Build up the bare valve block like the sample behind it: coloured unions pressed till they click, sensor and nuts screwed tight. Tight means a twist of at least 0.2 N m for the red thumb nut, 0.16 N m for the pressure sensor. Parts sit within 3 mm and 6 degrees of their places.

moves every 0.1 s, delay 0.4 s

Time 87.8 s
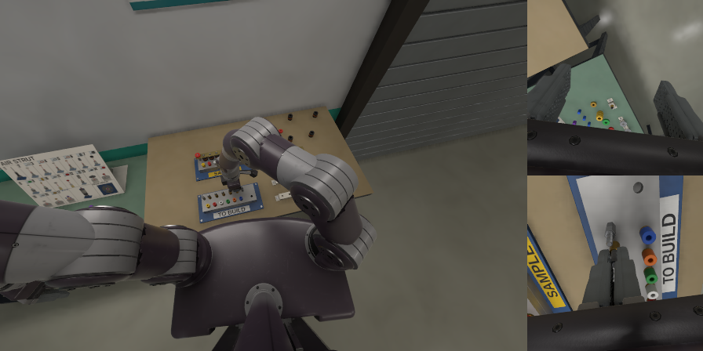C562 R473701336500600500523500403007e502585312 L382645252500600501463500407094e429537256

hold
hold
R501499499500500501535
hold
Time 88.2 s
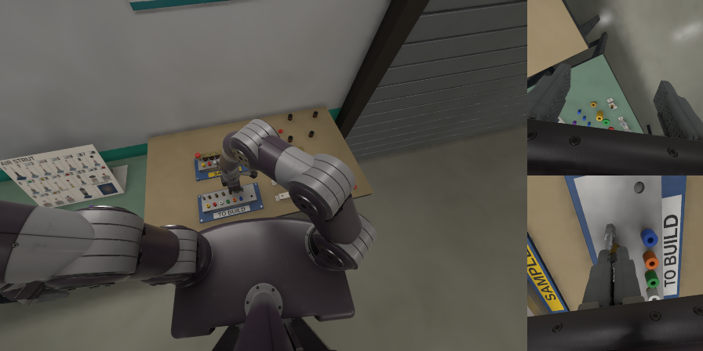C562 R473703336500600500523500403007e501586312 L382645252500600501463500407094e429537256

hold
R501500500
R501499500
R501492500
R505485501
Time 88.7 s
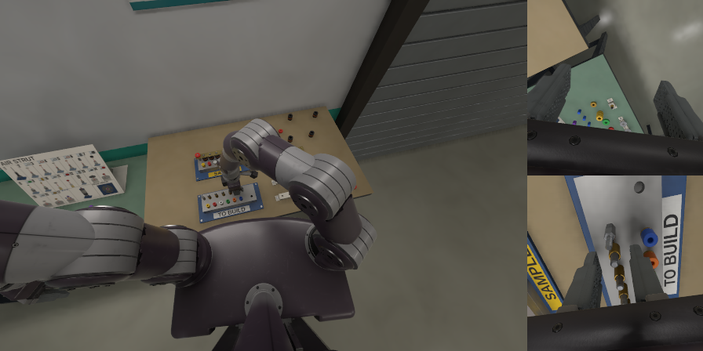C562 R473703336500600500523500403043e502586312 L382645252500600501463500407094e429537256

R524484506500503499500
R544487513500507500500
R558494517500509500500
R566501519500510499500
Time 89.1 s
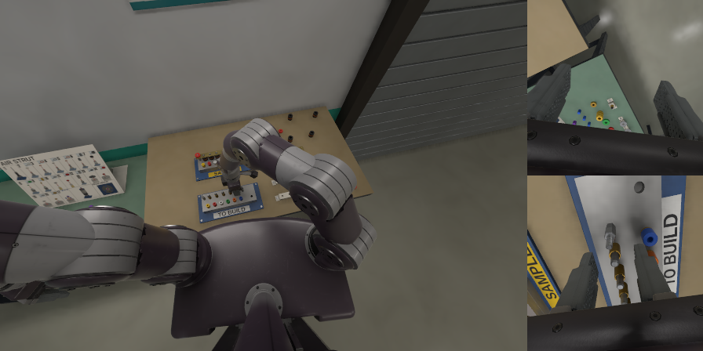C562 R473701336499600500523500403042e502585312 L382645252500600501463500407094e429537256

R567505520500511499500
R566506520500511500500
R567506519500511499500
R568506520501511499500
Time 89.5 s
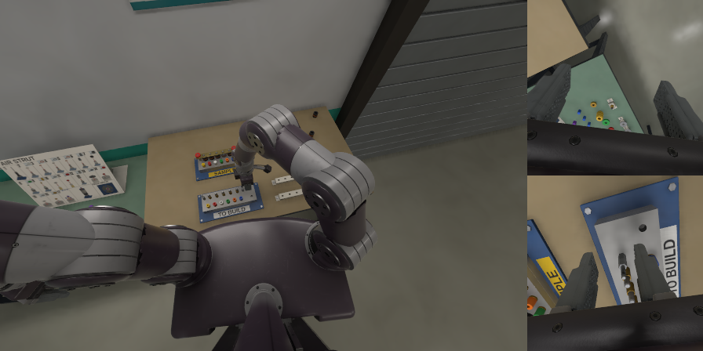C562 R490696341499600500515500401042e513578315 L382645252500600501463501407094e429537257

R568506520501511499500
R568506520500511499500
R566506520500510499500
R564508519500510498500
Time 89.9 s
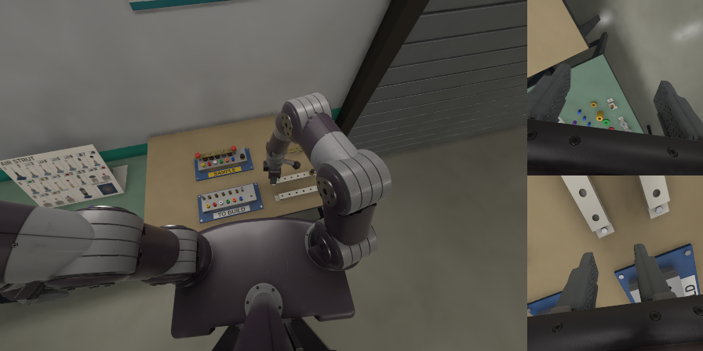C562 R519699350499600499498499400042e530578324 L382645252500600501463501407094e429537256

R553513515501509498500
R540518511501507499500
R522523507
R507525502
